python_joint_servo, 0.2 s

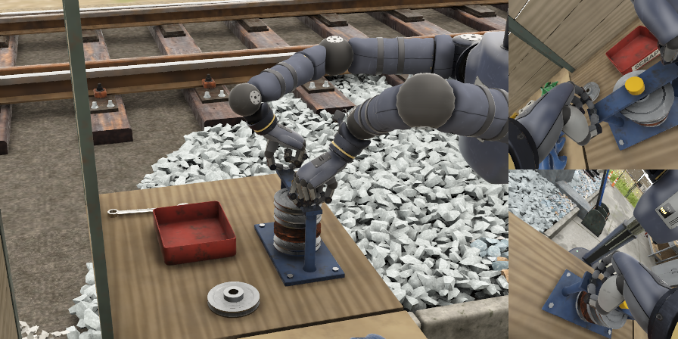R joints 90 12 -98 57 117 -113 -142, 529 -104 168, 0 0 -100, -98 -18 0, 5, tips 18 32 107, 18 59 109, 6 45 63, -10 42 56, -22 42 51. L joints 112 26 -121 120 59 -72 113, 496 83 168, 0 -1 -100, -98 -18 0, 5, tips 18 -32 107, 18 -60 109, 6 -45 62, -10 -42 56, -22 -42 51. Torso joints 717. Base. Camera 715 1505 929, -6 -90 -42, -100 7 -1
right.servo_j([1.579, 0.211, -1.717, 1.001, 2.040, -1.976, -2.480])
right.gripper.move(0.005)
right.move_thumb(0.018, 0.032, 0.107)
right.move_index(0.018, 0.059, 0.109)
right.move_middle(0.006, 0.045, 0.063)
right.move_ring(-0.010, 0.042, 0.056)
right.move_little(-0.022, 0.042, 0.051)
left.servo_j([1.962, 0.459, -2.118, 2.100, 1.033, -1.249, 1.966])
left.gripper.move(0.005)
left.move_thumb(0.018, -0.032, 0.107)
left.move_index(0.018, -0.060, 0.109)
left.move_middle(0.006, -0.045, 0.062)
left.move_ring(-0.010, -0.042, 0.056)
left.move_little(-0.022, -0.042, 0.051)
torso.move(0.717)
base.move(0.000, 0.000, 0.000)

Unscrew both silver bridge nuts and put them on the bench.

right.servo_j([1.621, 0.158, -1.805, 1.079, 1.905, -2.016, -2.834])
right.gripper.move(0.000)
right.move_thumb(0.019, 0.047, 0.098)
right.move_index(0.022, 0.043, 0.099)
right.move_ring(-0.010, 0.042, 0.057)
right.move_little(-0.021, 0.041, 0.052)
left.servo_j([1.908, 0.328, -2.061, 1.984, 1.211, -1.510, 2.300])
left.gripper.move(0.000)
left.move_thumb(0.019, -0.047, 0.099)
left.move_index(0.021, -0.044, 0.098)
left.move_middle(0.006, -0.044, 0.063)
left.move_ring(-0.011, -0.042, 0.056)
torso.move(0.719)
